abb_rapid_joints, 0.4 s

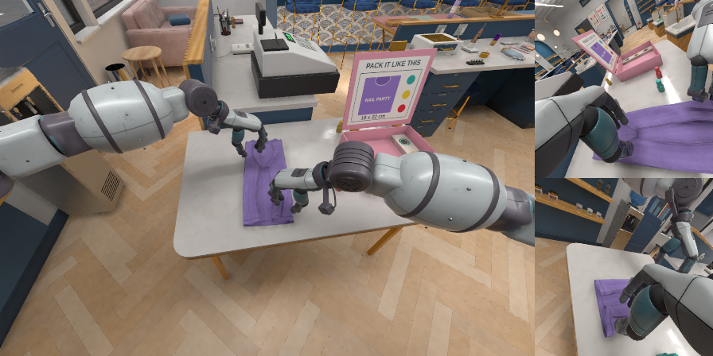R joints 70 58 -63 132 54 -58 21, 532 -93 94, 0 4 -100, 65 76 3, 34, tips 21 31 153, 30 85 154, 6 85 155. L joints 101 39 -86 97 88 -48 -13, 740 3 134, 0 -6 -100, -39 92 -6, 35, tips 21 -30 153, 30 -86 155, 6 -86 155. Torso joints 466. Base. Head -5 50. Camera 200 -6 621, 64 -6 -77, -9 -100 0
T_ROB_R: MoveAbsJ [69.8,58.1,-63.1,132.3,53.6,-58.0,21.1], vmax, fine, tool0;
T_ROB_R: g_MoveTo 33.6;
T_ROB_R: Set_thumb [20.9,31.2,153.0];
T_ROB_R: Set_index [30.0,85.0,154.5];
T_ROB_R: Set_middle [5.5,85.4,154.5];
T_ROB_L: MoveAbsJ [100.8,38.9,-85.7,96.7,88.2,-47.6,-12.6], vmax, fine, tool0;
T_ROB_L: g_MoveTo 35.4;
T_ROB_L: Set_thumb [20.9,-30.0,153.2];
T_ROB_L: Set_index [29.9,-85.7,154.6];
T_ROB_L: Set_middle [5.7,-85.8,154.8];
Set_torso [466.1];
Set_base [0.0,0.0,0.0];
Set_head [-5.0,50.1];

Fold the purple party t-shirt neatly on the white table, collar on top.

T_ROB_R: MoveAbsJ [67.1,58.5,-61.3,134.0,47.0,-59.6,31.0], vmax, fine, tool0;
T_ROB_R: g_MoveTo 40.3;
T_ROB_R: Set_thumb [21.8,27.2,153.0];
T_ROB_R: Set_index [30.0,88.0,154.4];
T_ROB_R: Set_middle [5.5,88.4,154.5];
T_ROB_L: MoveAbsJ [100.1,44.3,-86.1,105.4,78.1,-45.1,4.0], vmax, fine, tool0;
T_ROB_L: g_MoveTo 40.2;
T_ROB_L: Set_thumb [20.9,-28.0,153.2];
T_ROB_L: Set_index [29.9,-88.7,154.6];
T_ROB_L: Set_middle [5.7,-88.8,154.9];
Set_base [-0.1,-0.1,0.0];
Set_head [-4.9,50.1];
